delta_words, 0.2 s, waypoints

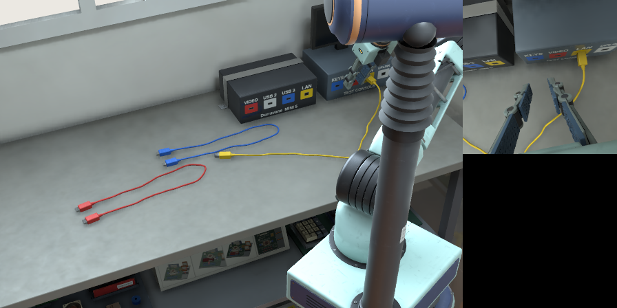R 318 1001 1616, -21 91 36, 86 0 51, 34. Base. Camera 1112, -2 61 79, 100 4 0

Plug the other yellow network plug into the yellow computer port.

R left 47 down 2 near 29 ccw 8 B500500500
